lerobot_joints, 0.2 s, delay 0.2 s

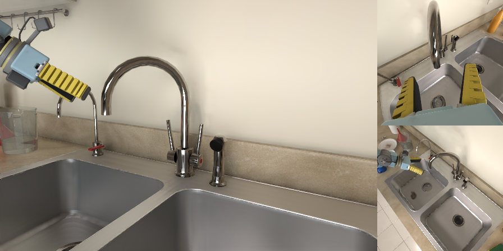R joints -18 0 -12 33 -56 -26 14, 630 -28 414, 68 -45 -58, -46 -88 14, 92. Torso joints 580. Camera 218 -515 475, 86 46 -20, 48 -88 2
{"j1.pos": -17.6, "j2.pos": 0.3, "j3.pos": -11.8, "j4.pos": 33.2, "j5.pos": -56.0, "j6.pos": -26.5, "j7.pos": 13.9, "grip.pos": 100, "t1.pos": 580.2}

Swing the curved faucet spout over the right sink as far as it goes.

{"j1.pos": -19.3, "j2.pos": 0.9, "j3.pos": -13.7, "j4.pos": 33.8, "j5.pos": -58.7, "j6.pos": -26.0, "j7.pos": 19.1, "grip.pos": 100, "t1.pos": 580.2}
